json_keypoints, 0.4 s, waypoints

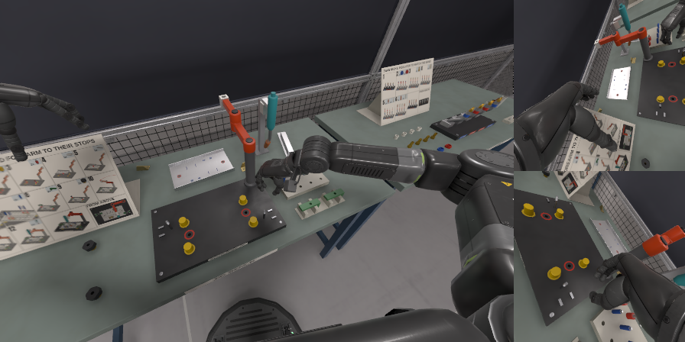R 437 -110 117, 1 2 -100, 63 77 2, 28, tips 15 25 125, 23 68 126, 6 68 126, -10 40 66, -21 39 60. L 451 362 371, 0 0 -100, -82 57 0, 96, tips 15 12 123, 21 -106 124, 4 -106 125, -13 -107 122, -28 -104 102. Base. Head -9 47. Camera 71 -12 613, 67 -11 -73, -15 -99 0
{"right": {"points": [435.9, -112.3, 237.2, 422.1, -128.7, 116.7, 452.5, -91.6, 117.8], "thumb": [15.1, 25.3, 124.5], "index": [23.3, 68.1, 125.9], "middle": [6.2, 68.4, 125.5], "ring": [-9.8, 39.9, 65.9], "little": [-21.4, 38.8, 59.7]}, "left": {"points": [450.3, 361.7, 491.2, 403.3, 394.9, 371.0, 498.2, 328.3, 371.4], "thumb": [15.1, 12.0, 123.1], "index": [21.1, -105.7, 124.2], "middle": [4.0, -106.2, 125.3], "ring": [-12.5, -106.9, 121.5], "little": [-28.1, -104.4, 102.2]}, "base": [0.0, 0.0, 0.000], "head": [-0.155, 0.819]}

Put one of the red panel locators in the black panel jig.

{"right": {"points": [586.1, -184.9, 210.9, 574.3, -205.3, 90.8, 598.3, -164.0, 91.0], "thumb": [15.4, 25.3, 124.5], "middle": [6.2, 68.3, 125.5], "ring": [-9.9, 39.9, 65.9], "little": [-21.2, 38.7, 59.7]}, "left": {"points": [451.1, 362.1, 490.7, 404.0, 395.4, 370.6, 498.9, 328.7, 370.9]}}
